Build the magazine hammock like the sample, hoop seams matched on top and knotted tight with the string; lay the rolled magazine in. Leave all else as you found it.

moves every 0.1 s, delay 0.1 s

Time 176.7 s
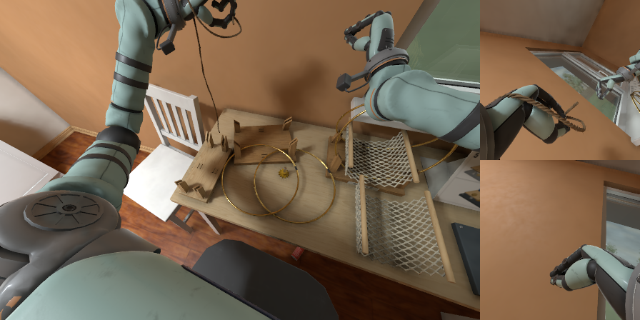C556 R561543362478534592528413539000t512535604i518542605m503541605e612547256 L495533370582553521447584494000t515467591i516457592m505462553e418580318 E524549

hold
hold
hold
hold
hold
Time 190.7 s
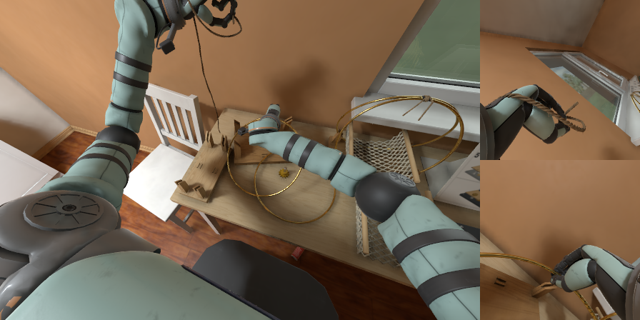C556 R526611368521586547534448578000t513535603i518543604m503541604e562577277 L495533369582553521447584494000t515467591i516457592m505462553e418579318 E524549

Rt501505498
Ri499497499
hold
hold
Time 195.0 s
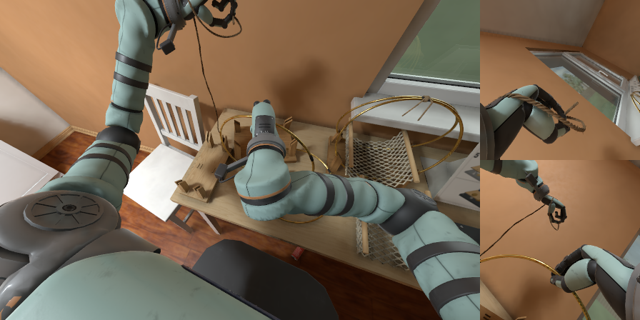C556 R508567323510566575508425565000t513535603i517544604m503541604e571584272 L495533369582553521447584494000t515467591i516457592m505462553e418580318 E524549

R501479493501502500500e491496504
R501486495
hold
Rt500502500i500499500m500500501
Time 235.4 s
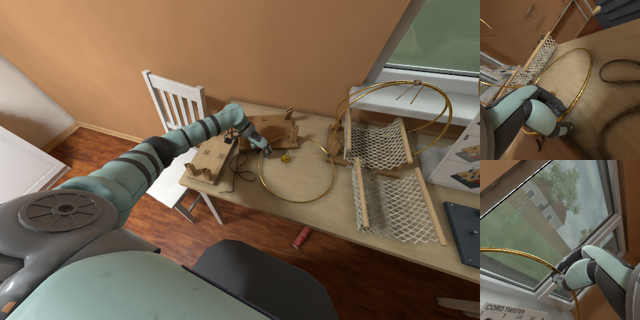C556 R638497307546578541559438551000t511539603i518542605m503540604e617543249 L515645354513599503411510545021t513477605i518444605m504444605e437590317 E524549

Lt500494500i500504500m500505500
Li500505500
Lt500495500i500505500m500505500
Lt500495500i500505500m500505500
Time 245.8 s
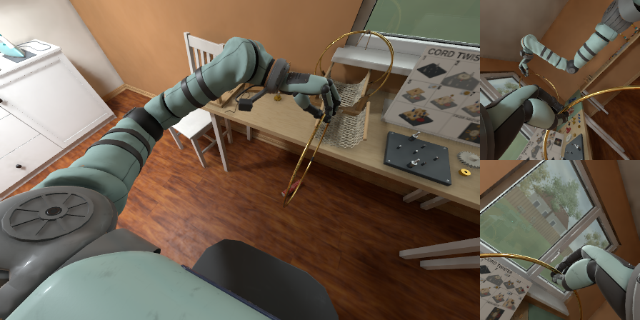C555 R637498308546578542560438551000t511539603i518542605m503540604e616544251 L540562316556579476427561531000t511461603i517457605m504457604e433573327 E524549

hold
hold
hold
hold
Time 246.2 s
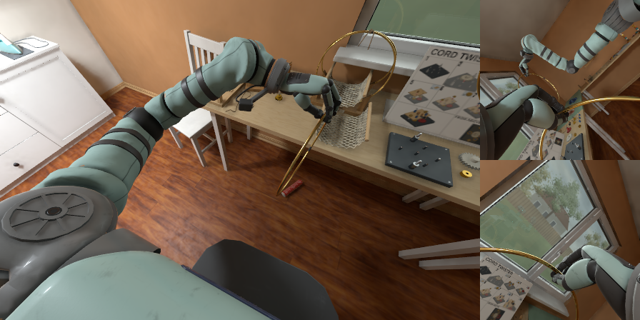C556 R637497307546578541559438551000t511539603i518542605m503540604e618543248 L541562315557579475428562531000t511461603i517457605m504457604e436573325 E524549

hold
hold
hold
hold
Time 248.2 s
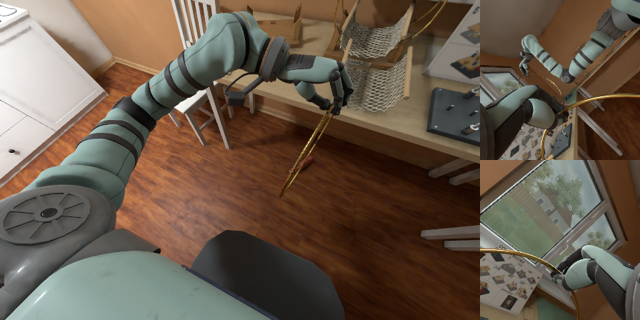C563 R631494294545579541559439553000t511539603i518542605m503540604e606545255 L533559301556579475427561530000t511461603i517457605m504457605e428571317 E524549

R499519498e491522522 L499519499e503524510
R498518498e490521522 L499518499e503524510
R498517498e489519522 L499517498e503523511
R498516498e489517522 L499517498e503522512
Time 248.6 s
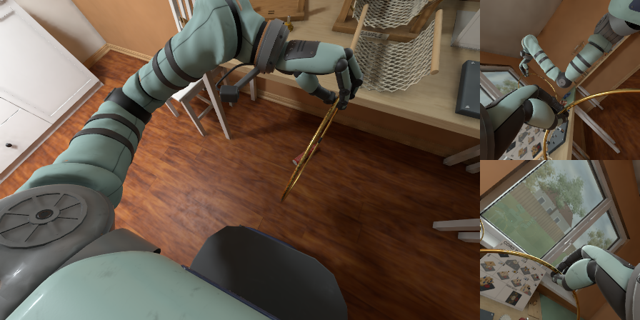C566 R628490289545579542559439553000t511539603i518542605m503540604e599541259 L530555294557579476427561529000t511461603i517457605m504457605e425568314 E524549

R498517498e487518523 L499518499e503523512
R498518497e486518522 L499518499e503523512
R498516497e486515521 L499516498e503521512
R498514496e486513519 L499515497e503520512
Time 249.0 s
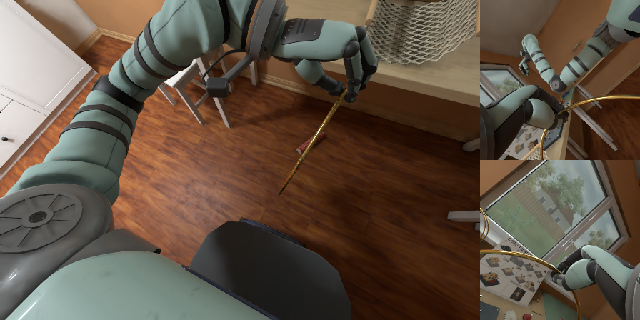C569 R624485282545579542558439554000t511539603i518542605m503540604e589534263 L527549287557579477426561528000t511461603i517457605m504457605e421563311 E524549

R498511495e487510517 L499512497e504518513
R498507495e488506515 L499508497e504514513
R498502496501500500500e489503510 L499502497501500499500e503507508
R498497495e493501504 L499498497
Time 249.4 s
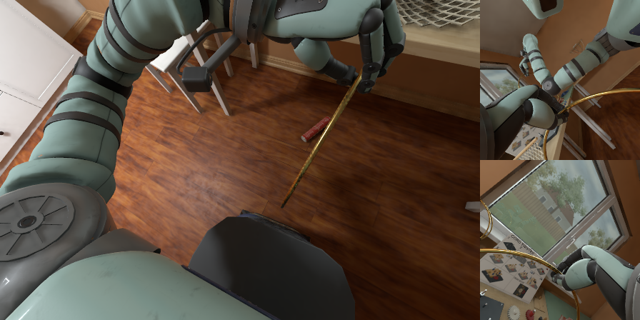C571 R620476275544579543557439554000t511539603i518542605m503540604e578522265 L523541279557579477426561527000t511461603i517457605m504457605e419555309 E524549

Re498503501
L499499498
R500501501
hold
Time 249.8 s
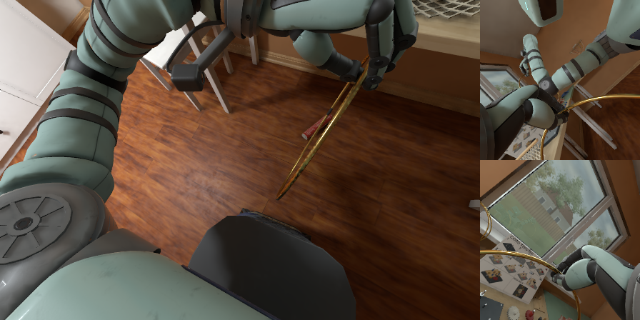C571 R619474274544578544557438554000t511539603i518542605m503540604e575519266 L523539278558579478427562528000t511461603i517457605m504457605e418554309 E524549

E494496
E474482
E445461
E422445
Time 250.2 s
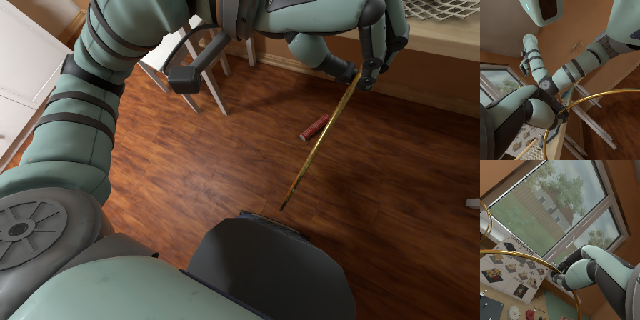C571 R618474277543579545555438556000t511539603i518542605m503540604e574519267 L521540278558579480426562526000t511461603i517457605m504457605e416554306 E522548

L500499499 E416441
E434454
Ri499492496 Li500508496
Rt502510495 Lt503489494m500503498
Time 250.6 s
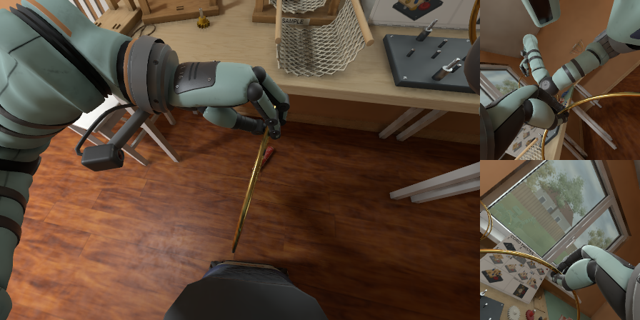C564 R601477302530579554539438568000t511539603i518542605m503540604e561522281 L507542278562579495422562506000t511461603i517457605m504457605e398556278 E505536

Ri500493497
Rt502509495 Lt502490494i500507497m499503498
Ri500494497m500497499 Lm499503499
Lt502491495i500506497
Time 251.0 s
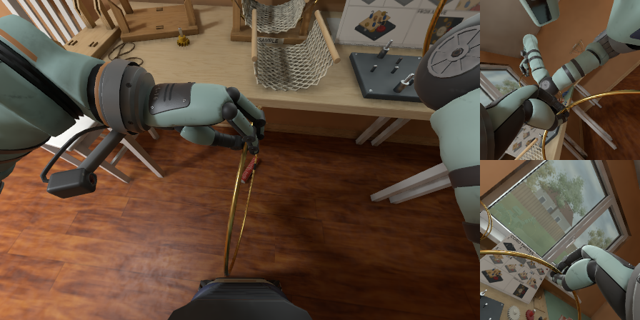C561 R594478309526579556534438571000t512539602i519542604m503540604e556523285 L502543278562579500421562499000t511460602i518457604m503457604e394557268 E500532

Rt501508495 Lm500502499
R500500499t501509496 L499499499
R499502499 L498501499t502491496m501503499
R498505499t502509496m501497498 L495505499500500501500i498506498
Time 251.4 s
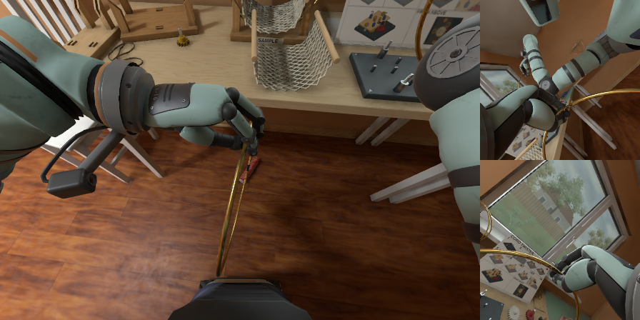C561 R594479309525579556534438571000t512539601i520541604m503539605e556523285 L502543278562579500421562499000t511460601i520458604m502457604e394558268 E500532

R498509499t502510496i498494498 L492508499
R497514500499499500500 L489511499t502490496
R496518500499498500500 L486514499500501501500m501503498
R496522500499498499500 L483518499
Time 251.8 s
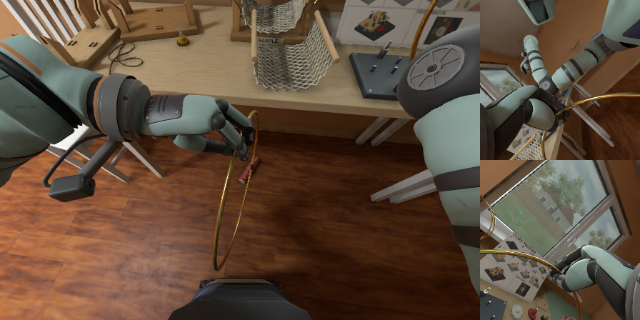C561 R593483309525579556533438571000t512539602i520542604m503540604e555528286 L499547278561579500421561499000t511460601i519459604m503457605e391560265 E500532

R496527501499498499500t502511496i497492496 L481521500500500501500t503489496i497507496
R495532502498498500500 L478525500500500502500
R494536502498498500500 L475528500
R493538502498497500500m501496498 L473530500i499508497
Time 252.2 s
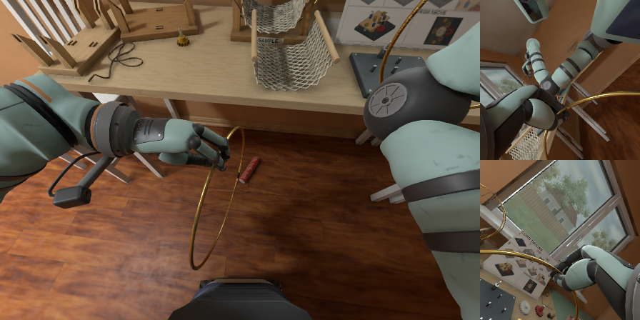C561 R592496311524579556530439573000t511539602i518542604m503540604e551539286 L490557278560580500420560500000t511460602i518458604m503457604e385567255 E500532

R493539502498497500500 L472531500500500502500
R493540502498497500500 L471532500
R494541503498497500500 L471532500500501502500
R494541503498497500500e507551485 L472533500500501503500
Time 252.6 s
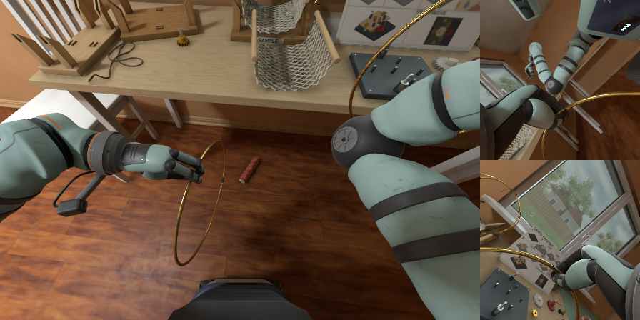C561 R588514312522580555527441576000t511539602i517543605m504540605e548557284 L478572279559581500419559500000t511459602i517457605m503457605e379574240 E500532

R494540503498497500500 L473533501
R494540502498497500500 L473533501500500503500
R493541501498496500500 L474533501501501503500
R493540501498496499500e519550468 L476534501501501503500
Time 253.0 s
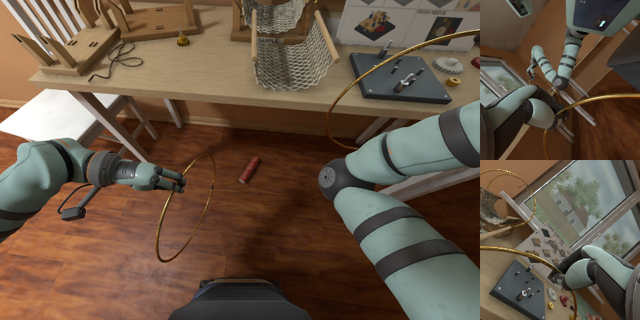C561 R585533314520582554523442578000t511539602i517543605m504540605e550578276 L465587280556583500417556500000t511460602i517457605m503457605e376579228 E500532

R493540501498496499500e535550462 L479536502500500504500
R493540500498495500500e542546457 L483536502500500505500
R492541499497494500500e534539456 L487537502500501505500
R492540498497494500500 L491537503500501506500
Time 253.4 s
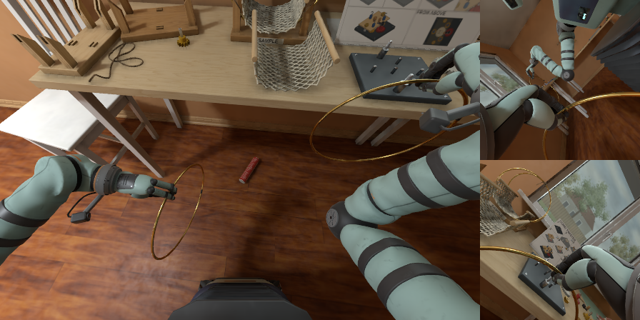C561 R582552315518583553517444581000t511539602i517543605m504540605e562598261 L456604281552585500415552501000t511460602i517457605m503457605e377583221 E500532

R491540496497494500500 L495538504501501507500
R490539495496493499500 L501538504501501508500
R490539494496492499500 L506538504500501508500
R490538492496491499500 L510537505501501509500
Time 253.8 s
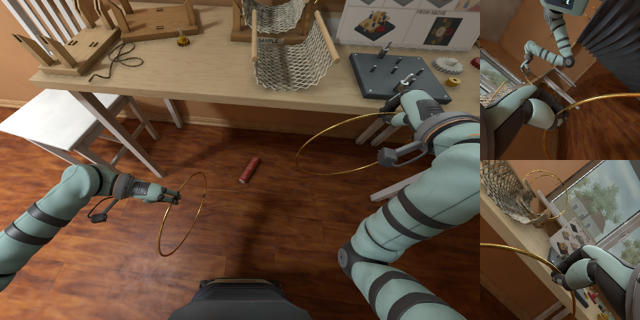C561 R577571314515585550509449585000t511539602i517543605m504540605e568611242 L453622283544590499410544503000t511460602i517457605m503457605e380588222 E500532

R489537491496490499500e523511457 L514537505501501509500
R487537489495490499500e526507459 L518536506501501509500
R487538488494490499500e515505463 L521535506501501510500
R487537488494489499500e508504466 L523534506501501510500
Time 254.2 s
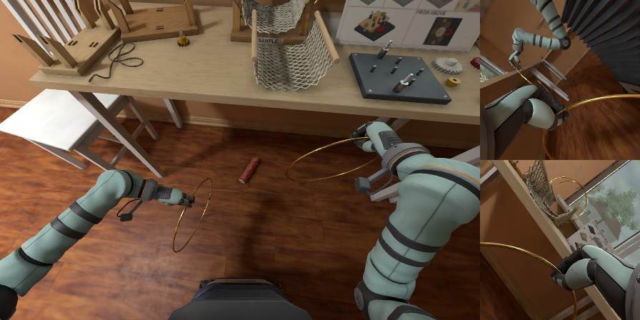C561 R572588310510588546496454589000t511539602i517543605m504540605e576616223 L459640285533594499406533505000t511459602i517457605m503457605e388595227 E500532

R487536487494488499500e507502469 L524534506501501510500
R487536486494488499500e507501472 L524533506501501510500
R486536486494488499500 L524531505501501510500
R485535485494488498500 L523529505501501509500
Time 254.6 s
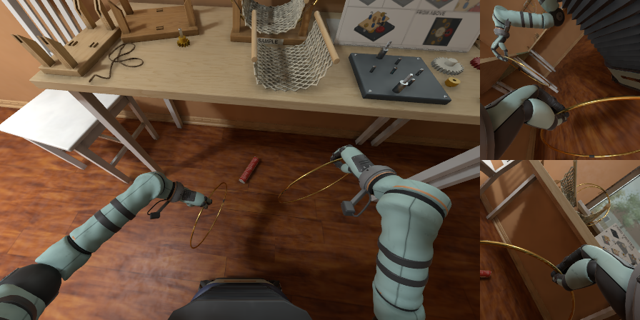C561 R566606304505592539479463591000t511539602i517543605m504540605e579617209 L469657289518598499402518507000t511459602i517457605m503457605e399602234 E500532

R485535485494488498500 L520525504501501508500
R486535485494488499500 L517521503501501507500
R486535485494488499500 L515518503501501505500
R485535485494487498500 L513515503501501504500
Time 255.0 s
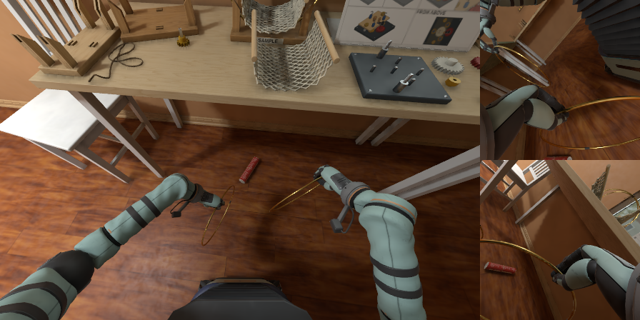C561 R560620299501595532464471589000t511539602i517543605m504540605e582616199 L476668290507600499401507509000t511459602i517457605m503457605e410606240 E500532

R485535485494487498500e506497493 L510511502501501504500
R485536485493488499500e504498496 L507507501501500503500
R485535485493488499500e505498499 L504504501
R485535485494488498500 L502501500500500501500
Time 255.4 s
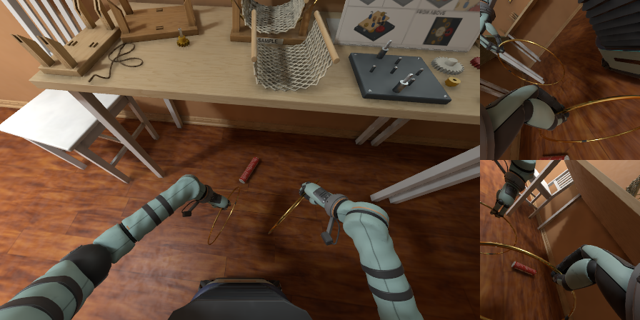C561 R552639291498598522445481582000t511539602i517543605m504540605e585614195 L482676292501600500401501511000t511459602i517457605m503457605e417607243 E500532

R485535485494488498500
R485534485494488498500
R486533486494488498500
R487530487494489499500
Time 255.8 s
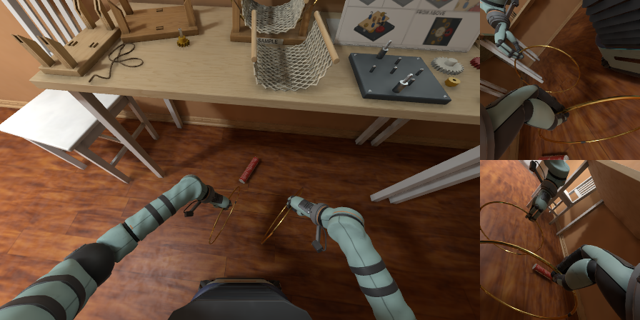C561 R546654286498599513433489573000t511539602i517543605m504540605e587614195 L482676292500600500401500511000t511459602i517457605m503457605e418607243 E500532

R488527489495491499500e497503509
R490523490496492499500e495503508
R491519491497493499500
R492515493497494499500
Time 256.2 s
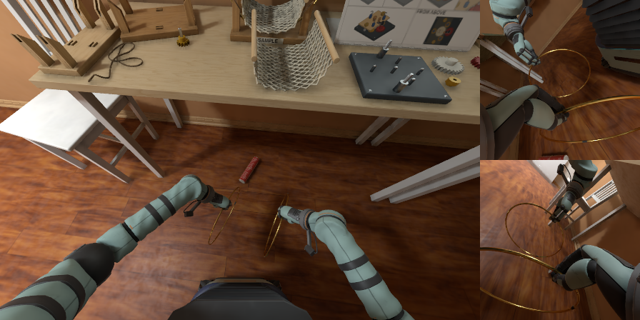C561 R541668280499600505422496562000t511539602i517543605m504540605e586614198 L482676292500600500401500511000t511459602i517457605m503457605e418607243 E500532

R494512494497496499500
R496508496498497500500
R497503498499498500500
R499501498
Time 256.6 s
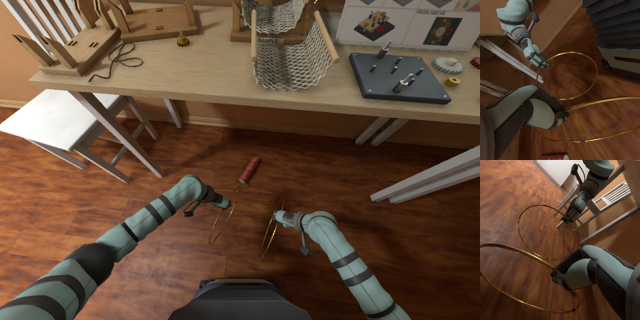C561 R538676277500600500417500556000t511539602i517543605m504540605e585615201 L482676292500600500401500511000t511459602i517457605m503457605e418607243 E500532

hold
hold
hold
hold
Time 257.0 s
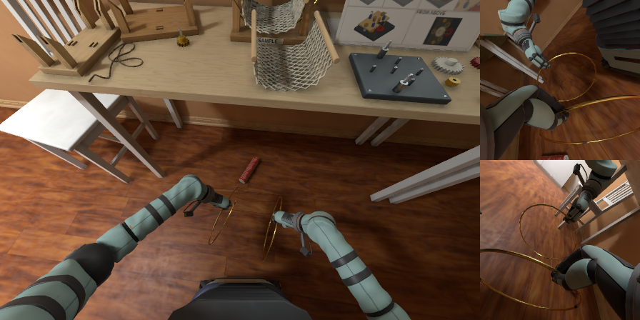C561 R537677277500600500416500555000t511539602i517543605m504540605e585615201 L482676292500600500401500511000t511459602i517457605m503457605e418607243 E500532

hold
R500497501 L500497500
hold
hold
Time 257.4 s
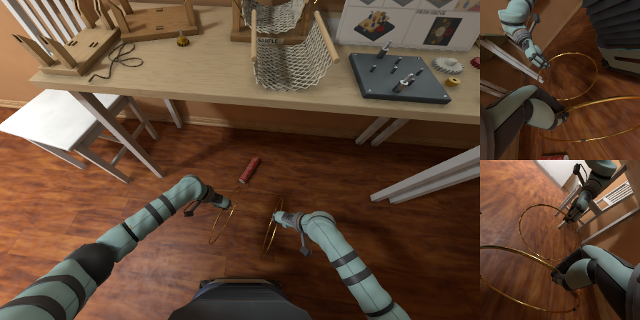C561 R537677277500600500416500555000t511539602i517543605m504540605e585615201 L482676292500600500401500511000t511459602i517457605m503457605e418607243 E500532

hold
B502500500
B509501499
B520503497
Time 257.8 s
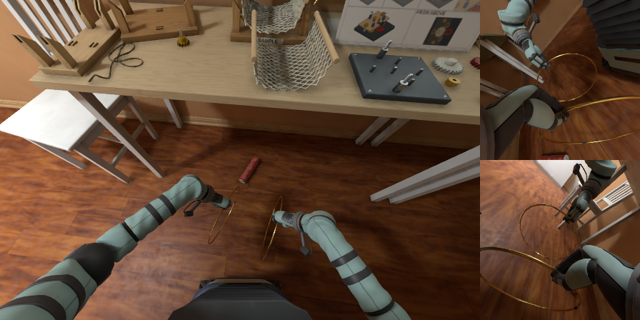C561 R537677277500600500416500555000t511539602i517543605m504540605e585615201 L482676292500600500401500511000t511459602i517457605m503457605e418607243 E500532

B531505496
B540507495
B547508494
B554509493
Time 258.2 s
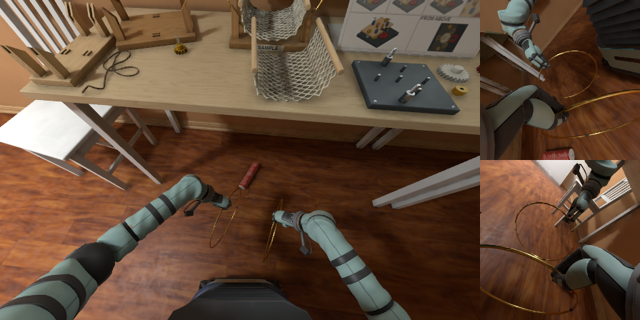C560 R537677278500600500416500555000t511539602i517543605m504540605e585615202 L482676293500600500401500511000t511459602i517457605m503457605e418608244 E500532

B559510492
B563510491
B565510491
B564510492
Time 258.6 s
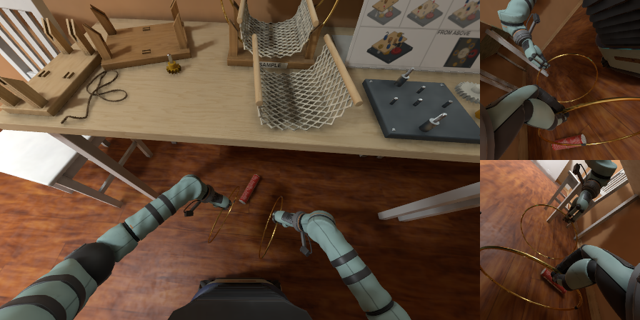C561 R537677277500600500416500555000t511539602i517543605m504540605e585615202 L482676292500600500401500511000t511459602i517457605m503457605e418607243 E500532

B562510492
B559510492
B554509493
B547508494
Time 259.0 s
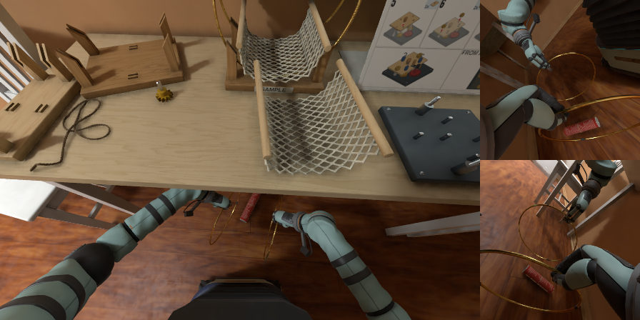C561 R537677277500600500416500555000t511539602i517543605m504540605e585615201 L482676292500600500401500511000t511459602i517457605m503457605e418607243 E500532

B539506495
B530505496
B520504498
B509502499
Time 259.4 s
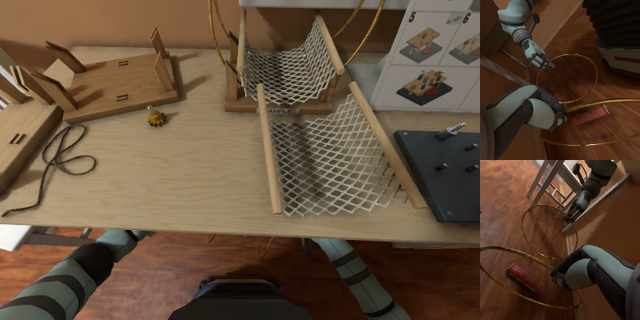C561 R537676276500600500416500555000t511539602i517543605m504540605e586614200 L482676291500600500401500511000t511459602i517457605m503457605e418607242 E500532

hold
hold
hold
hold
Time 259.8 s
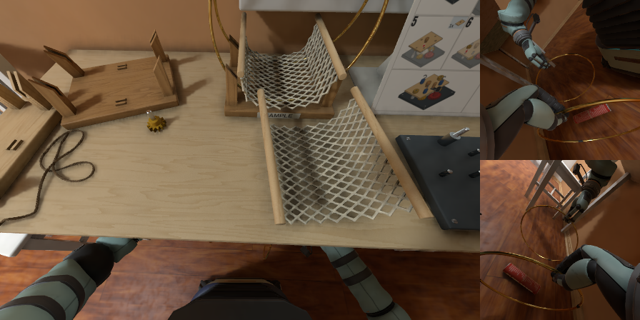C561 R537676277500600500416500555000t511539602i517543605m504540605e585615201 L482676292500600500401500511000t511459602i517457605m503457605e418607243 E500532

hold
hold
R499499500 L502499499
R497501500500501500500 L503500498500499500500
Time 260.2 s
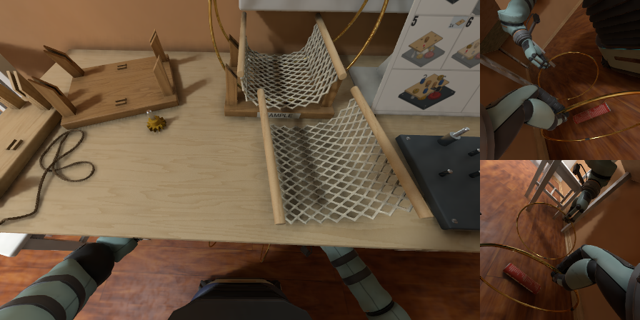C561 R537677277500600500416500555000t511539602i517543605m504540605e585615201 L482676292500600500401500511000t511459602i517457605m503457605e418607243 E500532

R495503500 L505502497500498500500
R494505501500502500500 L508503497500498500500
R493507502 L510504496500497500500
R492508502501502500500 L511505496500496500500
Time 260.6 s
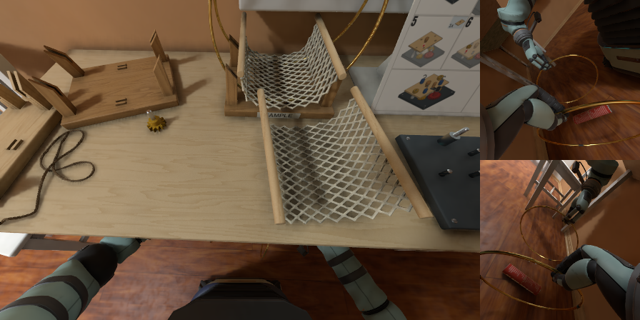C561 R536678277500600500417500556000t511539602i517543605m504540605e583615202 L484678291500600500400500509000t511459602i517457605m503457605e420608243 E500532

R491508502501503500500 L514507495500496500500
R491508502500503500500 L515508494501496500500
R491509502500503500500 L516509494501496499500
R491508502 L515509495500495500500
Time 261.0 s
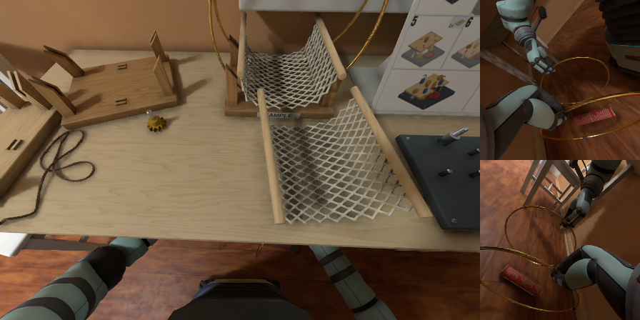C561 R532683278500600500419500559000t511539602i517543605m504540605e579617203 L490681290499600500400499503000t511459602i517457605m503457605e424610241 E500532

R492507501501502500500 L514507495500496500500
R494505501500502500500 L512505495501497500500
R495503501500502500500 L510504496501497500500
R497502500 L508503497500497500500
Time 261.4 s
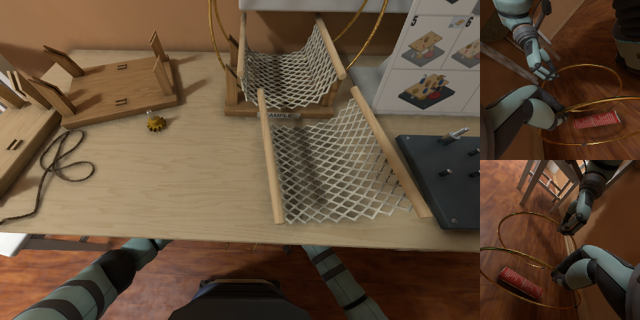C561 R528688279500600500421500562000t511539602i517543605m504540605e575618204 L497686287500600500400500497000t511459602i517457605m503457605e429612240 E500532

R499504500 L506501498
R500506500 L504501499500499500500
R500508499m500496498 L502504499
R500508499 L500506499
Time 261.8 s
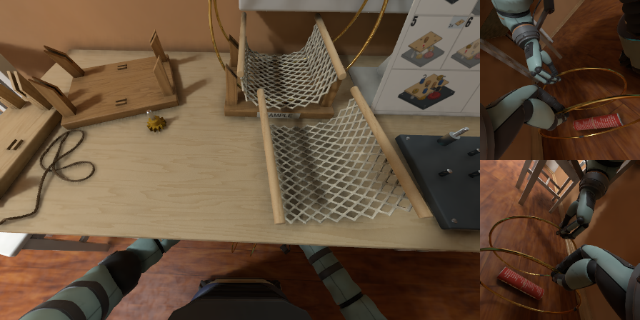C561 R528691280500600500422500563000t511539602i517543605m504540605e574618205 L499689287500600500400500493000t511459602i517457605m503457605e432612239 E500532

R503506498 L499507499
R506503497 L499507500
R509500495 L497505501
R512498494 L494503501
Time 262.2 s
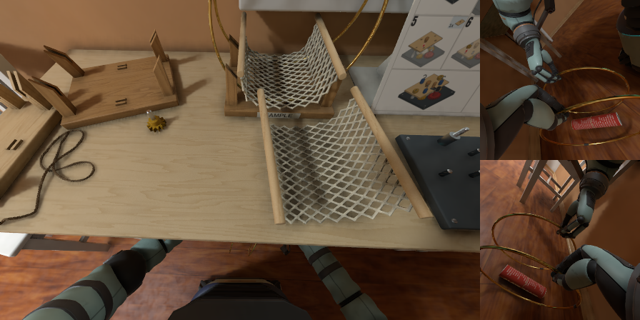C561 R529694279500600500422500563000t511540602i517543605m503540605e574618206 L499693287500600500400500493000t511459602i517457605m503456605e435612240 E500532

R513498493 L490501502
R513498492 L487499503
R513498493 L486498504
R512498494 L486497504
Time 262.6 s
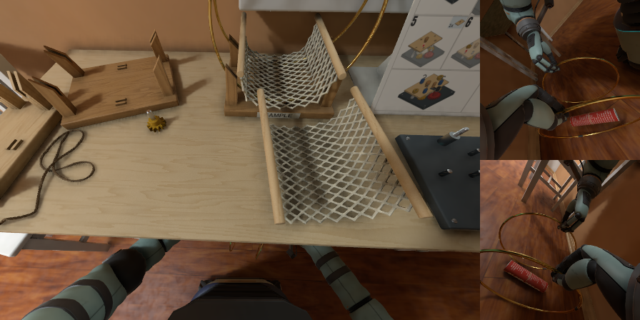C561 R534694276500600500422500563000t511540602i517543605m503540605e578617203 L495694288500600500400500493000t511459602i517457605m503457605e434612240 E500532

R507498496 L485497503
L487497503
Rm500497498 L492497502
hold
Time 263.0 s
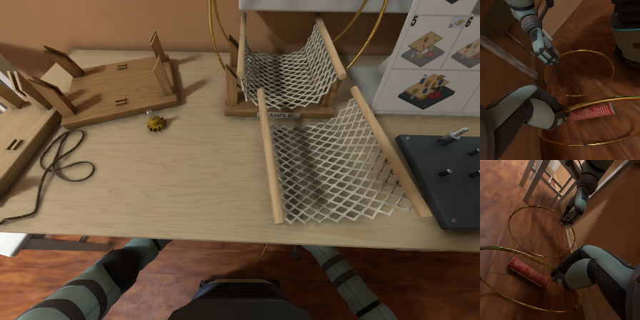C561 R538694275500600500422500563000t511540602i517543605m503540605e581616202 L489694290500600500400500493000t511459602i517457605m503456605e430612240 E500532

hold
hold
R501498499 L501498500 B500500501
R503498498500501500500e497501497 L504498500501501500500 B500498505
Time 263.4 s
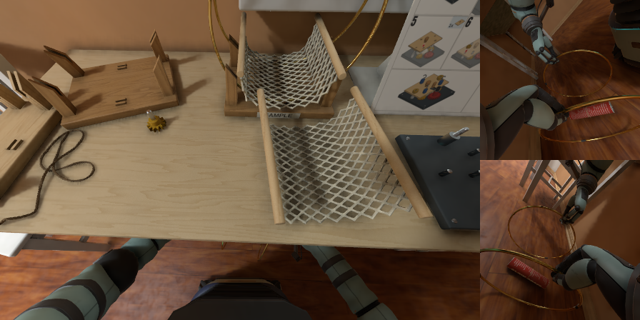C561 R538694275500600500422500563000t511540602i517543605m503541605e581616202 L488694290500600500400500493000t511459602i517457605m503457605e430612240 E500532

R505497497500502500500m501497499e497501495 L506497500501502500500 B500496511
R506497496500503500500e500499495 L507497501500503500500 B500495515
R507498495500504500500 L508497501500503500500 B500495516
R506498495500503500500 L509498500500503500500 B499495516
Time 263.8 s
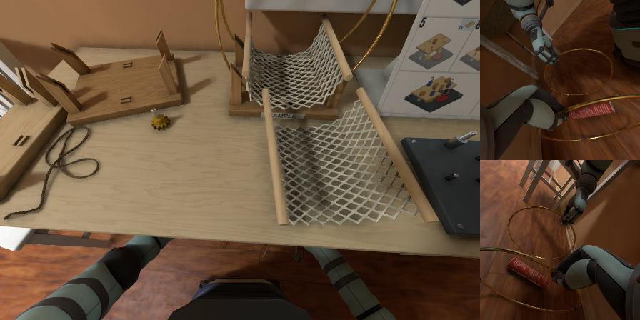C561 R539694274500600500423500564000t511540602i517543605m503541605e581616200 L490694290500600500400500495000t511459602i517457605m503456605e432611241 E500532

R505498496500502500500 L507498500500503500500 B499495514
R504498497501502499500 L505497500 B500497510
L502497500500501500500
R500498499500500500500
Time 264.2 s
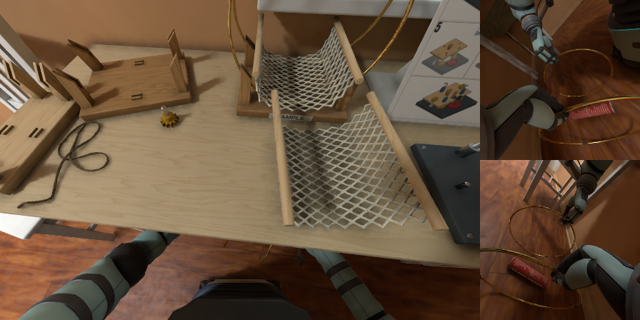C561 R542695272500600500427500568000t511540602i517543605m503541605e581616197 L494694291500600500400500500000t511459602i517457605m503456605e435611244 E500532

hold
L500497499
hold
hold
